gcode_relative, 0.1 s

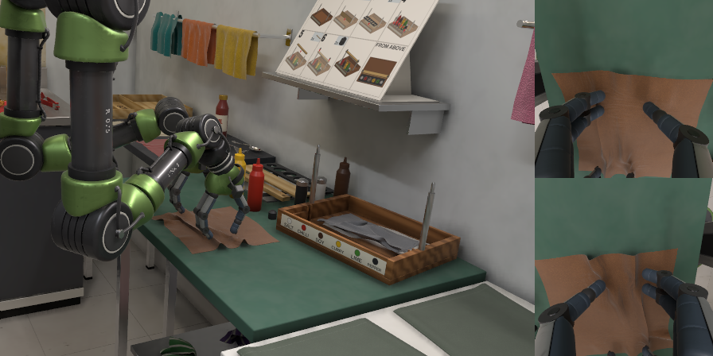R 421 -42 34, -1 0 -100, -100 2 1, 49, tips 0 -34 145, 12 33 146, -12 32 146. L 430 122 34, -1 0 -100, 100 -2 -1, 52, tips 0 35 146, 12 -34 147, -12 -34 147. Base. Camera -190 -1122 532, 53 80 -28, 84 -53 10

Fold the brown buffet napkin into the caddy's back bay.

T1 G91 G1 X3.3 Y-0.1 Z-0.6 A0.0 B0.0 C0.0 S51.3
T2 G91 G1 X1.3 Y-1.2 Z0.4 A0.0 B0.0 C0.0 S51.8
